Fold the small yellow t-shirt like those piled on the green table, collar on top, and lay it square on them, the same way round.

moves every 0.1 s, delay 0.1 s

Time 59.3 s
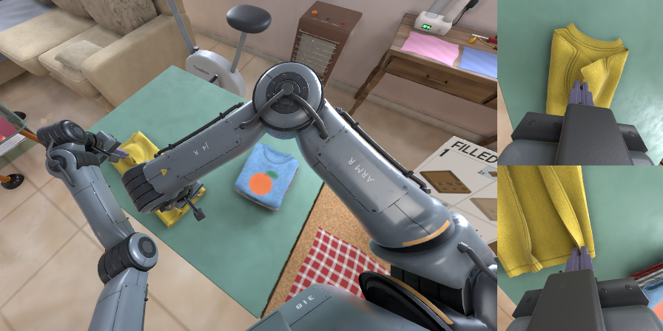C565 R453650290498597524563482575005e516551297 L380645326499596529563479574003e429618239

R499502499502500499500 L497508497502500498500
R499502499502500499500 L498507499502500498500
L500504499
hold
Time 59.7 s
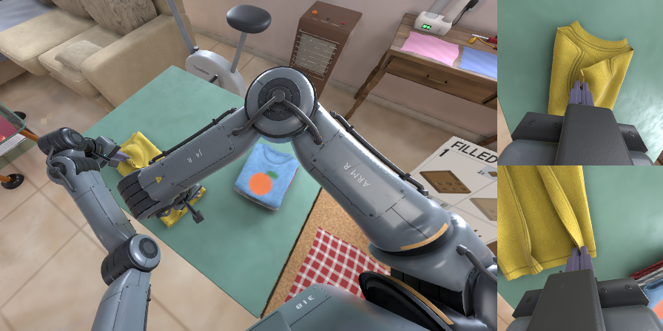C565 R453651290500596527563479575005e514551295 L379648325502595532562474574003e430619239

hold
hold
R500500500500500500518 L500500501500500500521
hold
L501500501
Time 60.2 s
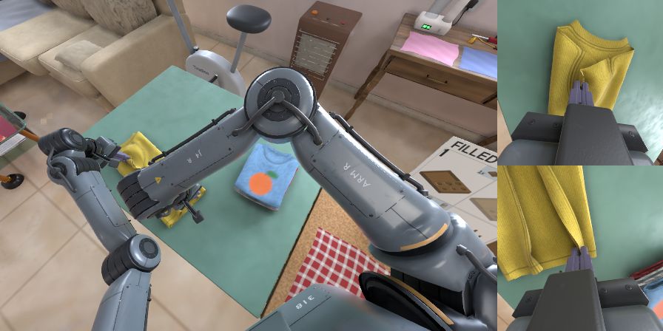C565 R453651290500596527563479575005e513551295 L379648325502595531562474574003e430620239

L501501501
R500499500
L500501501
hold
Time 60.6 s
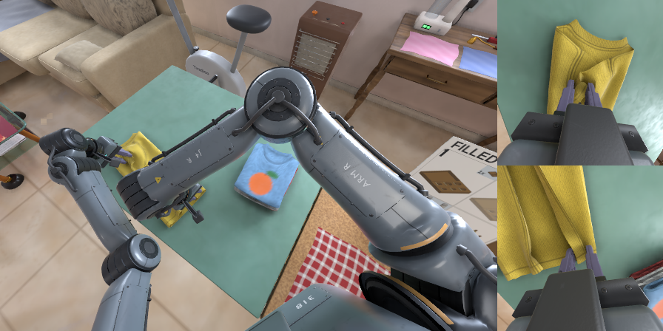C565 R453650290500596527563479575023e513551295 L379648326502595531562474574024e430620239

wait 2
R500500499 L500500499
R499500499 L499500499
R498500498 L499500498
R498500497499500501500 L498500498
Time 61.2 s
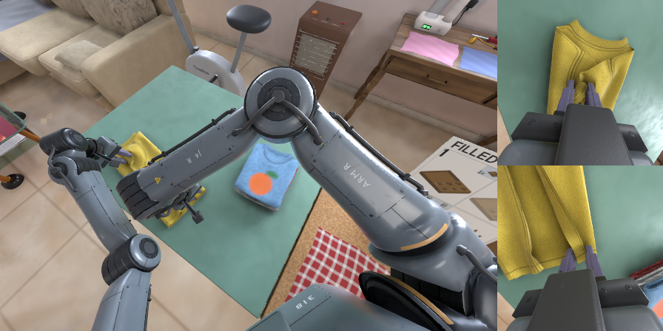C565 R453650290500596527563479575023e513551295 L379648326502595532562474574024e430620239

R498500496497500502500 L497500497
R497500496496500503500 L495500494499500501500
R495499495496500503500 L493500492498500501500
R494499492496500503500 L492499491
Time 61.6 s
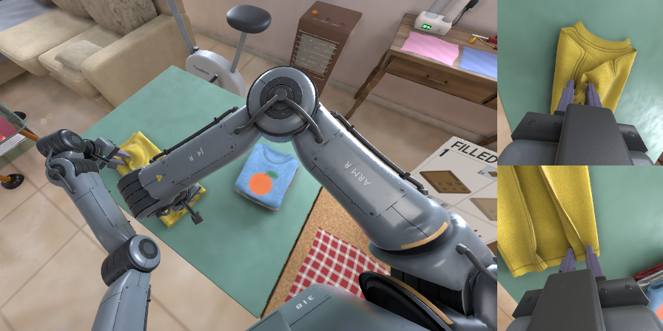C565 R451650288498597523564484575023e515552296 L378648324501595531563475574024e430620238

R493499491496500503500 L491498490499500500500
R493498492496500503500 L491499489499500501500
R493497493496500502511 L491499489498501501500
R494498494497500502500 L492499490
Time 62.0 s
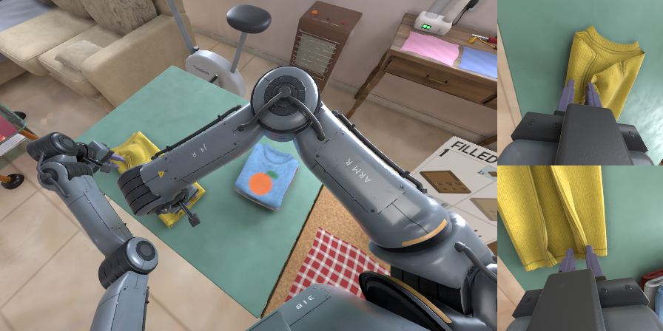C565 R449650285493598517564491576023e516553297 L374648320500596529563477574024e428621237

R494497496497500502530 L492498492499500501504
R493494497496500501500 L495497493498500502500
R492491498497500500540 L498494494497500503509
R491489500498500499538 L499488494497500504500
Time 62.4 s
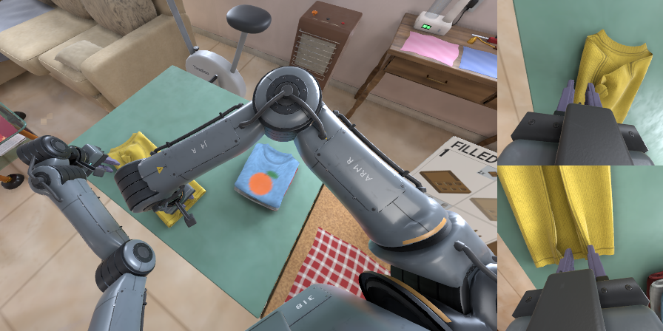C565 R446648283491599512564497576036e516553298 L371647316499596527564480574026e427621235

R490487501497500500540 L499483494497499505505
R490485502497500500529 L501480494497499505500
R491485503498501500500 L502480495497500504500
R494491502 L502487497498500502500
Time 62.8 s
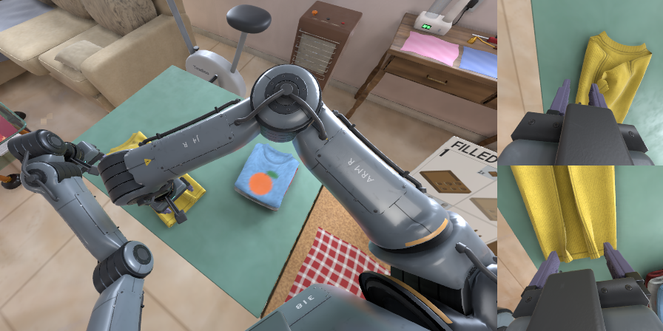C565 R441642283491599508564500576093e515551296 L371640313492597522564488576038e426621235

R498497500499500500500 L500496499499500501500
L500500500
hold
hold
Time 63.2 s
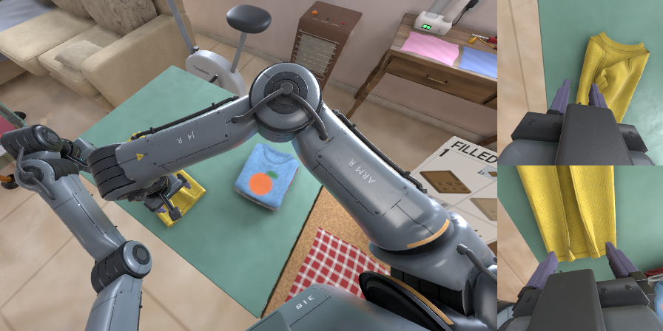C565 R440640283492599506565501576094e514550296 L371637312489597520564491576038e425621235

Re499497499 L500498500
R500501500e498495498 L500494500e500494501
Re498495499 L500491500e500490501
Re498495500 L500488500e500487500
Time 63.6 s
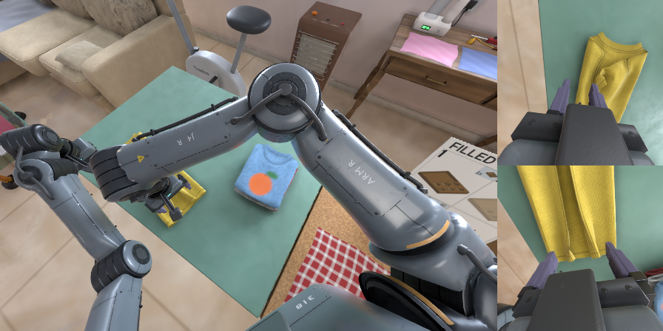C565 R440641283492599507565500576094e514551295 L371636312489597520565491576038e425621235

Re497494500 L500484500e500484499
Re497493500 L500483500e500482499
Re497492500 L500482500e500481500
Re497493500 L500482500e500481500
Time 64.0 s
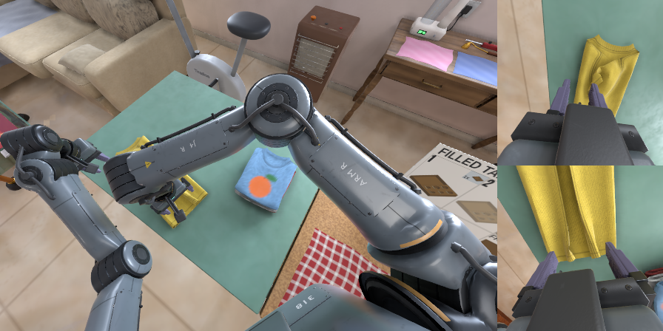C565 R440649283492599506565500576094e513555295 L371637312489597520565491576038e425622235

Re497493500 L500482500e500481500
Re497493499 L500483500e500483500
Re498494499 L500486500e500486500
R500499500e498496499 L500489500e500489500
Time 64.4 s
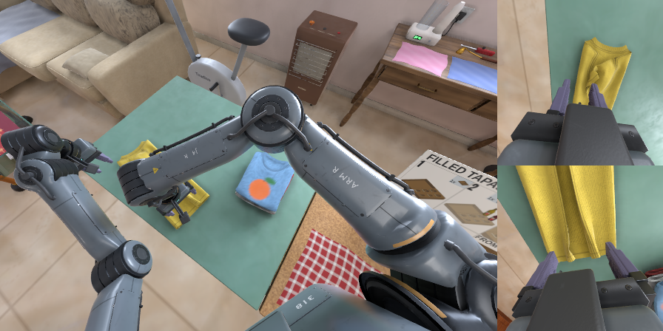C565 R440657283492599506565501576094e512560295 L371637312489597520565491576038e425621235

Re499497499 L500492500e500492500
L500495500
hold
hold
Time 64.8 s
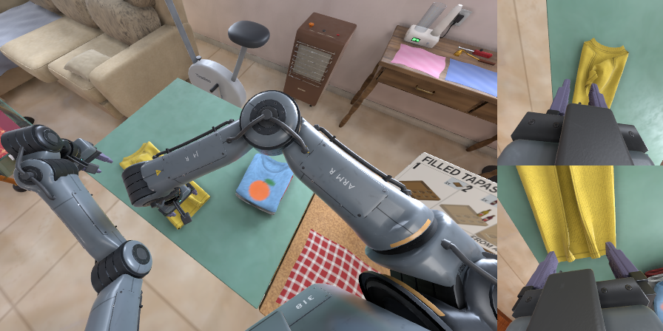C565 R440660283492599507565501576094e511561295 L371637312489597520565491576038e425620235

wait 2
L500499502500501501500
R500500500 L500496505500503503500
L500492510501506506500
L500488517502509509500
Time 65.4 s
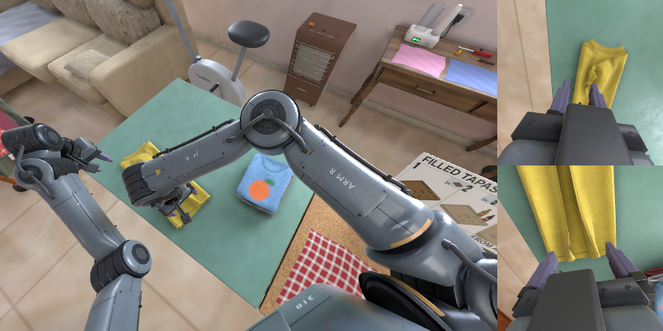C565 R440659283491599506565501576094e512561295 L371636313488597520566493575038e425620235

L501485521502511511500
L502483526502514513500
L505480530502517516500
L508478533502520518500
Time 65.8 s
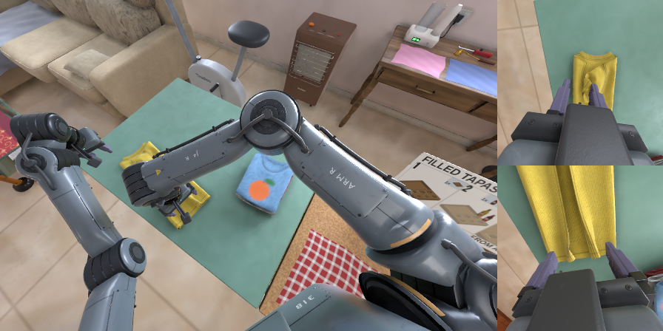C565 R440659283491599507565501576094e512561295 L371630322476593526579503562038e423617237

L511479535502522520500
L515480537501525521500
L520483537499527522500
L523487536498528522500
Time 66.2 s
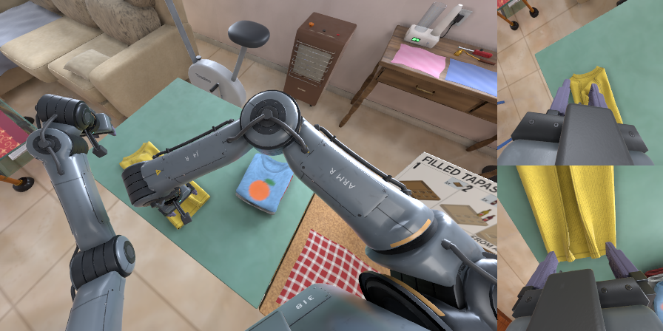C565 R440659283491599507565501576094e512561295 L376620338460583539590528532038e419611238

L525493533496530522500e489483502
L526500528493531522500e488481502
L526508523491531522500e489482502
L524518517488531521500e488483500
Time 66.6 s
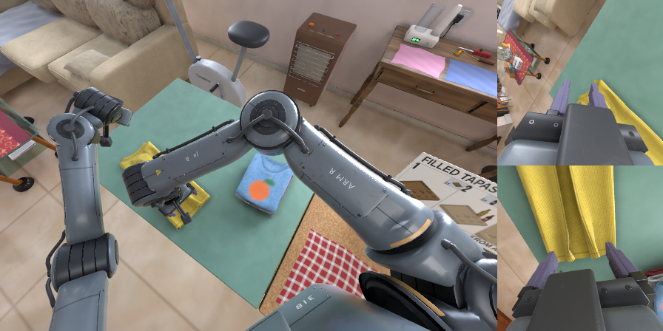C565 R440660283491599507565501576094e512561295 L387617353454571553580560490038e415604240

L520526510486532519500e489483500
L518530505483534518500e491481501
L514533501481536518500e492479502
L509534496480537517500e493477503
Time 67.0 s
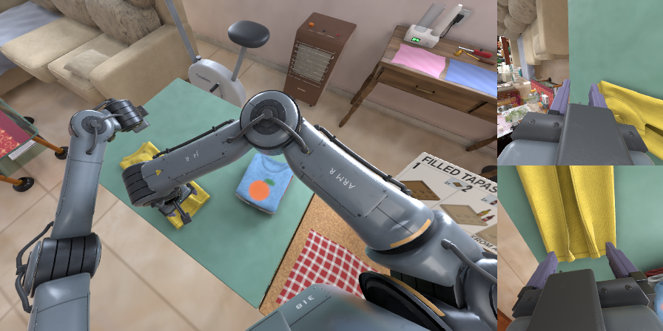C565 R440660283491599506565501576094e512561295 L397628358461570560541572444038e410596240

L500534487479535515500e494478503
L492532479478531513500e495479502
L485529473479528511500e495480501
L479524468480525508500e494481500
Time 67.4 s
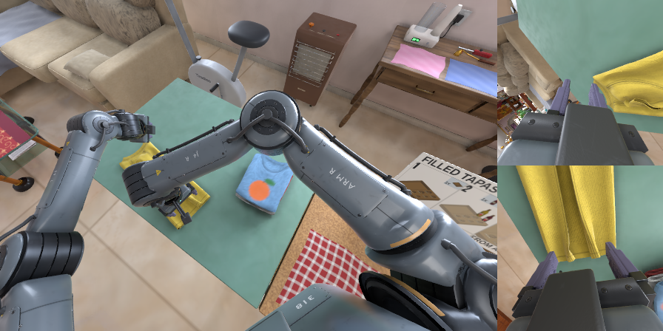C565 R440660283491599506565501576094e512561295 L397643353473580553486551415038e407586241

L475519465481521506500e494482499
L473514465482518505500e497482501
L473509466483515504500e499485500
L474504467486512502500e497487500
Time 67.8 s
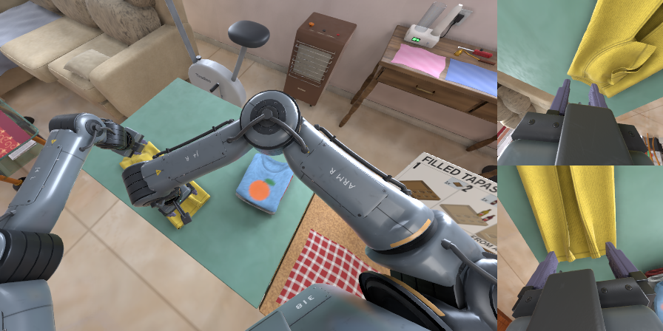C565 R440660283491599506565501576094e512561295 L387652338479591536452523415038e405578240

L476502470488509501500e497488498
L479500473490507500500e497489501
L483498478491506500500e499491500
Re499499499 L487496483494504500500e500493500
